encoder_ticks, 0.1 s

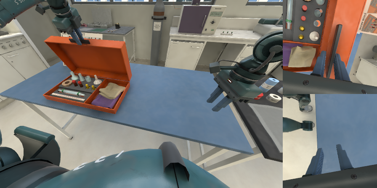R joints 104 53 -92 113 -73 89 137, 405 -189 178, -3 14 -99, 97 23 0, 31. L joints 122 55 -103 66 -90 90 -80, 572 466 311, 36 13 -92, 93 -1 36, 20. Torso joints 378. Base. Head 14 44. Camera 109 20 460, 70 17 -69, 24 -97 0
3233,2656,1004,3334,1217,3066,3606,31,3431,2674,878,2799,1020,3071,1132,20,378,0,0,2048,2208,2548

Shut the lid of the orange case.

3233,2656,1004,3334,1217,3066,3606,31,3441,2724,882,2878,1010,3062,1159,17,378,0,0,2048,2207,2549
